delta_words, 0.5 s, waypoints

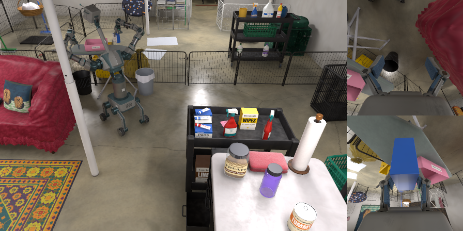R -767 1099 3348, -29 91 29, -72 -1 -69, 49. L -1206 1150 2951, 0 100 0, -72 0 -69, 96. Base. Camera 2086, 0 59 81, 100 0 0

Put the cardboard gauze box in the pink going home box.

R up 2 near 2 tipaway 0 close 1 L up 1 near 1 tipaway 0 B577495614
